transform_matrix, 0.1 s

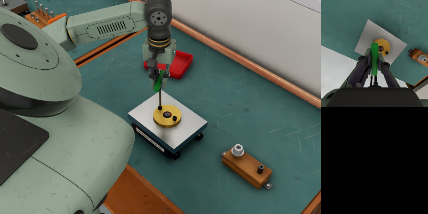R 603 5 203, 0 -1 -100, 25 -97 0, 14. Base. Camera -151 -450 1006, 60 36 -72, 51 -86 -1
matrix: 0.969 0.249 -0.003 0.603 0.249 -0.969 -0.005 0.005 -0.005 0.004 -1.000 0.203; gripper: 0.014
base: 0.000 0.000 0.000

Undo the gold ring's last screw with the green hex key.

matrix: 0.976 -0.217 -0.005 0.603 -0.217 -0.976 -0.003 0.005 -0.004 0.004 -1.000 0.204; gripper: 0.000
